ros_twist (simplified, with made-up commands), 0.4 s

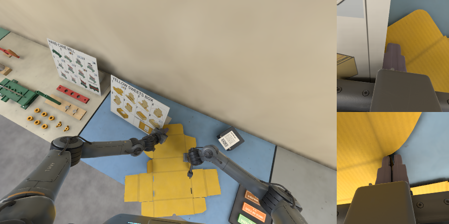R 266 -121 24, 1 3 -100, 6 -100 -3, 6. L 429 41 46, 57 -42 -71, -55 -83 5, 0. Base. Camera 216 6 944, 36 4 -93, 10 -99 0

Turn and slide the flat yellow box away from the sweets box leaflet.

right_twist: {linear: {x: 0.000, y: 0.000, z: 0.000}, angular: {x: 0.00, y: 0.00, z: 0.00}}
right_gripper: {position: 0.000}
left_twist: {linear: {x: 0.000, y: 0.000, z: 0.000}, angular: {x: 0.00, y: 0.00, z: 0.00}}
left_gripper: {position: 0.000}
cmd_vel: {linear: {x: 0.000, y: 0.000}, angular: {z: 0.000}}
